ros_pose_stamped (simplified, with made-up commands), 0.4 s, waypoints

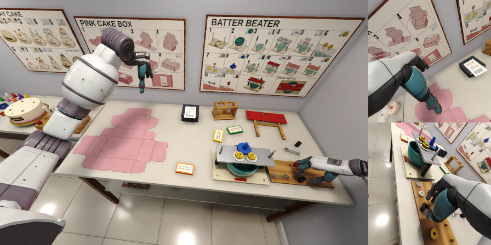R 453 -543 76, 0 -1 -100, 62 78 0, 30, tips 21 33 153, 34 83 154, 9 83 155. L 743 287 348, 0 0 -100, -100 0 0, 119, tips 21 13 152, 30 -130 154, 6 -130 154. Base. Camera 105 10 749, 68 8 -73, 12 -99 0
right_pose: {position: {x: 0.4530, y: -0.5426, z: 0.0761}, orientation: {x: 0.329, y: 0.944, z: -0.002, w: 0.002}}
right_gripper: {position: 0.0298}
right_thumb: {thumb_x: 0.0211, thumb_y: 0.0327, thumb_z: 0.1528}
right_index: {index_x: 0.0337, index_y: 0.0830, index_z: 0.1543}
right_middle: {middle_x: 0.0087, middle_y: 0.0828, middle_z: 0.1545}
left_pose: {position: {x: 0.7427, y: 0.2865, z: 0.3482}, orientation: {x: -0.707, y: 0.707, z: 0.000, w: 0.000}}
left_gripper: {position: 0.1190}
left_thumb: {thumb_x: 0.0214, thumb_y: 0.0135, thumb_z: 0.1519}
left_index: {index_x: 0.0299, index_y: -0.1296, index_z: 0.1536}
left_middle: {middle_x: 0.0058, middle_y: -0.1301, middle_z: 0.1545}
base: {forward: 0.0000, left: 0.0000, turn_left: 0.000}

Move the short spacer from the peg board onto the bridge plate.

right_pose: {position: {x: 0.4530, y: -0.5432, z: 0.0457}, orientation: {x: 0.329, y: 0.944, z: -0.002, w: 0.002}}
right_gripper: {position: 0.0290}
right_thumb: {thumb_x: 0.0213, thumb_y: 0.0325, thumb_z: 0.1529}
right_index: {index_x: 0.0330, index_y: 0.0830, index_z: 0.1543}
right_middle: {middle_x: 0.0087, middle_y: 0.0834, middle_z: 0.1546}
left_pose: {position: {x: 0.7428, y: 0.2867, z: 0.3479}, orientation: {x: -0.707, y: 0.707, z: 0.000, w: 0.000}}
base: {forward: 0.0000, left: 0.0001, turn_left: 0.000}
